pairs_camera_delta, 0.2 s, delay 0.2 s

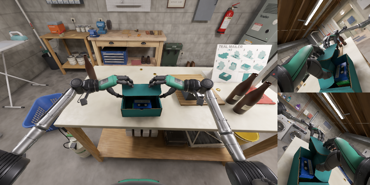R 92 -8 538, -68 39 62, -68 -64 -35, 75, tips 14 2 124, 21 91 125, 5 93 125, -13 91 122, -27 89 109. L -68 -8 541, 68 39 62, -68 64 35, 76, tips 14 -2 124, 21 -90 125, 4 -96 125, -12 -91 122, -27 -89 109. Base. Head 0 42. Camera 1439, 0 -73 -68

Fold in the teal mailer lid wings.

R: position x=+11 y=+39 z=+15 rotation rx=-0.4 ry=+0.0 rz=-0.2 grip=-10 thumb thumb_x=+1 thumb_y=+8 thumb_z=+0 index index_x=+0 index_y=-3 index_z=+0 middle middle_x=-1 middle_y=-2 middle_z=+0 ring ring_x=+0 ring_y=-4 ring_z=+0 little little_x=-1 little_y=+0 little_z=+0 | L: position x=-12 y=+40 z=+16 rotation rx=-0.6 ry=-0.2 rz=+0.4 grip=-6 thumb thumb_x=+1 thumb_y=-1 thumb_z=+0 index index_x=+0 index_y=+1 index_z=+0 middle middle_x=+0 middle_y=+9 middle_z=+0 ring ring_x=+0 ring_y=+0 ring_z=+0 little little_x=-1 little_y=-3 little_z=-1 | base forward=+0 left=+0 turn_left=+0.0 | head pan=-0.1 tilt=+0.0
